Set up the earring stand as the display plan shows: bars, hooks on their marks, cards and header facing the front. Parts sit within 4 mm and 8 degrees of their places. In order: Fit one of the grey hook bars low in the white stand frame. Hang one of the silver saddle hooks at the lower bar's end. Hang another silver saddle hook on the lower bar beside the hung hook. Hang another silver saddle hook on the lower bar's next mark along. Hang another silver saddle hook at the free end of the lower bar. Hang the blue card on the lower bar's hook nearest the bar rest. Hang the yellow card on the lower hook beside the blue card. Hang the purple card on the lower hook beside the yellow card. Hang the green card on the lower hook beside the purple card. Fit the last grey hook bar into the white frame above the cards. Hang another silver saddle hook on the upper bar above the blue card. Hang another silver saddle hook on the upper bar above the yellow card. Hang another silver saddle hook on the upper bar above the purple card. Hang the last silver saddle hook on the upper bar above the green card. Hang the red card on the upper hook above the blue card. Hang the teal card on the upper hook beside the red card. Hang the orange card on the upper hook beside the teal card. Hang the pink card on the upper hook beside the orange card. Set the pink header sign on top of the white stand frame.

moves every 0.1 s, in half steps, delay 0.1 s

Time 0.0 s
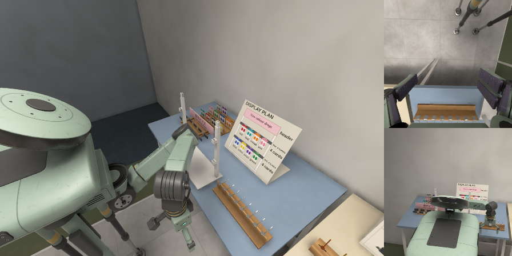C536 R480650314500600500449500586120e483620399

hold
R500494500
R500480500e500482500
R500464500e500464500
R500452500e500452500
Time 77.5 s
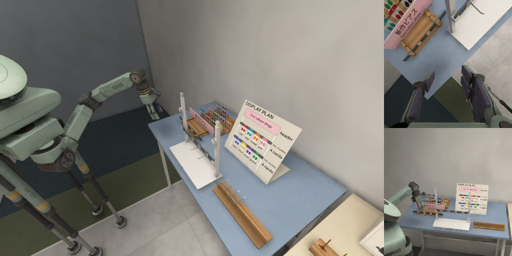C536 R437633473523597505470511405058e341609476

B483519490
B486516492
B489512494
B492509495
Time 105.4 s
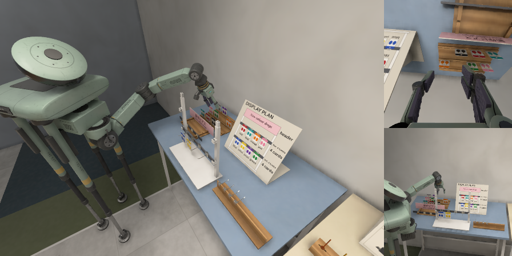C536 R524632490540590518446507584060e418611500

R531548597511504491500
R529550597512504490500
R531552597512502490500
R534556592512502490500
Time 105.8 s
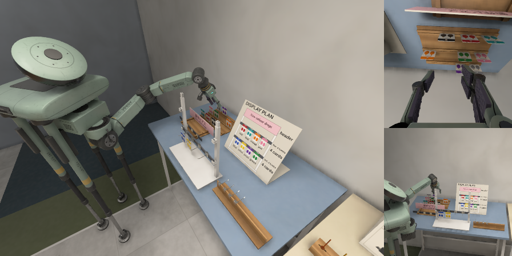C536 R530642510546586523449504586060e416618504

R536562586511502491500
R540570572509502493500
R542572558507502495500
R537558536
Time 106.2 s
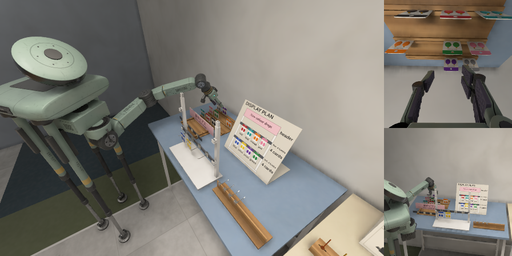C536 R537655527550582528450501587060e420626504

R526540518
R514518504503500496500
hold
hold
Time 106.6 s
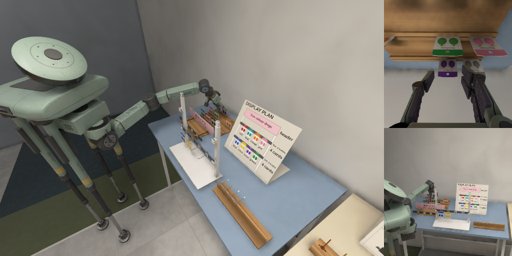C536 R542662531551581529450500587060e422629502

R502500498500500500500
hold
hold
hold
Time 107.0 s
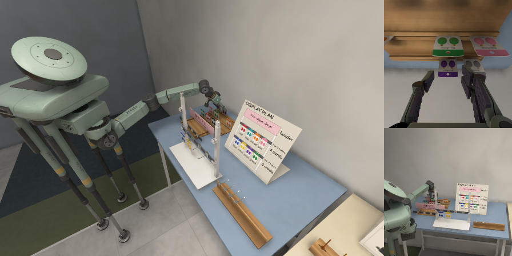C536 R542662531551581529450500587060e422629502

R506508503
R513518506
R521532509
R525538512
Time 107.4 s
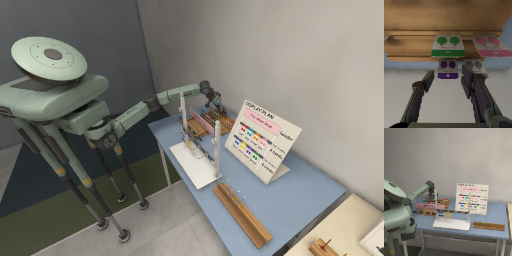C536 R544665532551581529450500587060e425631501

R520534513
R515526508
R509512505
hold
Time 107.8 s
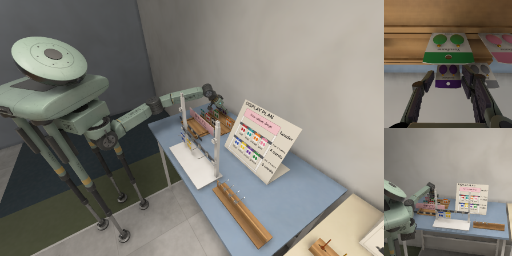C536 R548671534551581529450500587060e428633498

R500500500
R498500500500500500485
hold
hold
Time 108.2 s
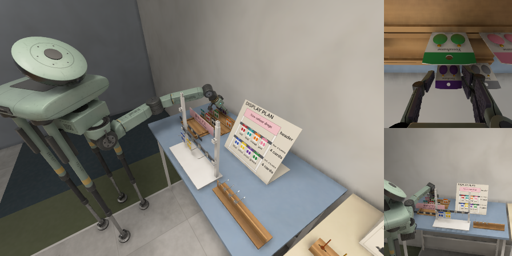C536 R548671534551581529450500587057e429633498

hold
hold
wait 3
R500486500
R500470500
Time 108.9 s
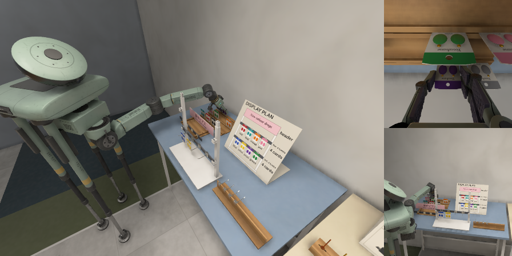C536 R548671534551581529450500587051e429633498

R498444498
R494426497
R482420487
R469426475
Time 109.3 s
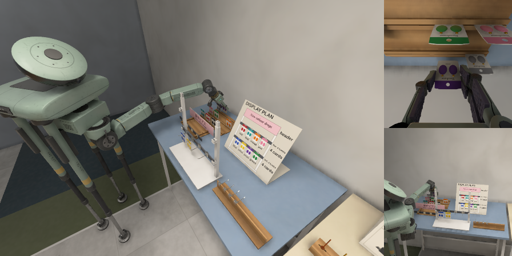C536 R547659533551581529450500587051e428626497

R445436460502502502500e444470539
R427450445499502506500e433474543
R412464437499502506500e423476548
R408478437499502508500
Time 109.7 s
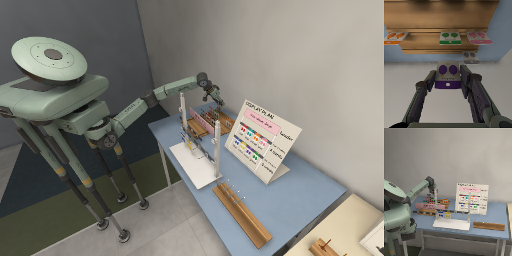C536 R535647524550581530451499587051e415620505

R405490440499502508500
R403496440499502508500
R399502441499502510500
R399506445499500510500
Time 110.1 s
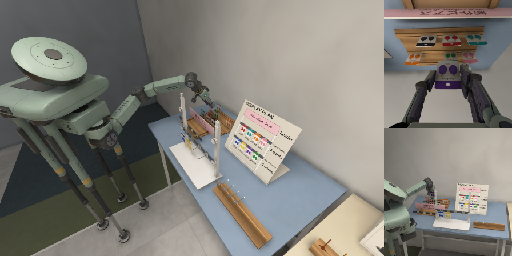C536 R518644513548583529452497588051e403617511

R398514447499500510500
R398518449499502510500
R398522449499502510500
R398524447501502510500e439504514
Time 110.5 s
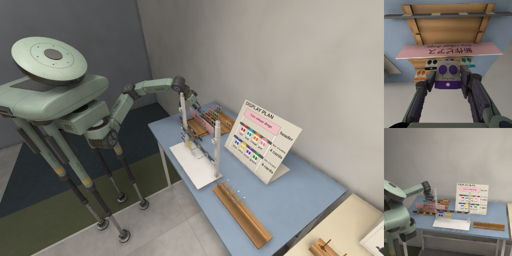C536 R497646502544585529453494588051e388615515

R403528442501502510500
R410530437499502510500
R413532427
R422532422497500508500
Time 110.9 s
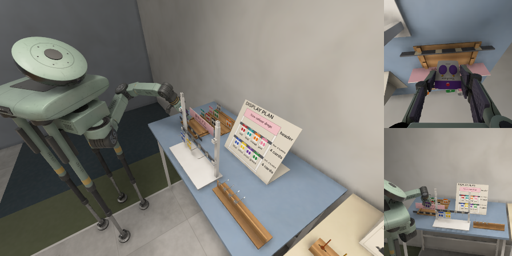C536 R475652488539587529455490589051e375615517

R430532409497502510500
R443528403
R458526395495500505500
R467522390495500503500
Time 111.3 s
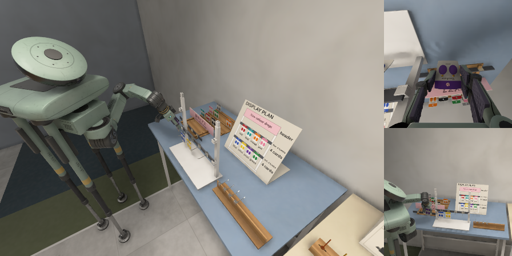C536 R462658470536589528456489589051e378612516

R482518386
R494512384496500499500
R507508382494500497500e619492458
R518502383495498495500e628504449
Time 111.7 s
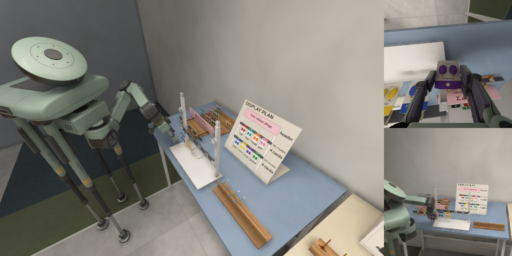C536 R459661450535590527455490589051e391606511

R530498389497498492500e634516438
R539494394499498490500e618500426
R545490395500498488500e601484417
R550486400500496488500
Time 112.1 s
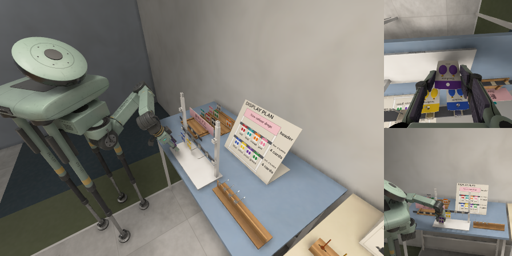C536 R464661427539588526454494588051e417607498

R554484407498496486500
R554486421498498486500
R544488448e541506451
R536492471499500494500e536530475
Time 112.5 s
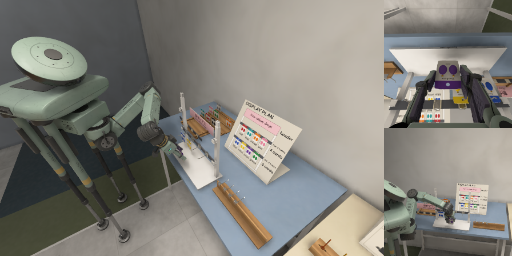C536 R476658406546584527451499587051e434602478

R529498496e519530497
R525500510e503514507
R517498510e497504508
Re499502504
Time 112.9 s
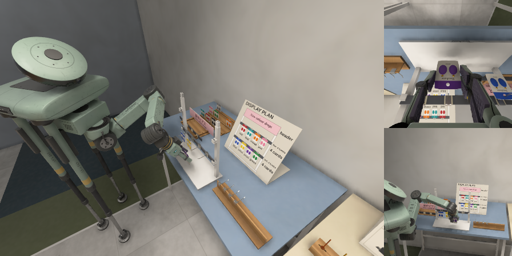C536 R482657406548584527450500587051e436606478

hold
hold
hold
hold
R504496503
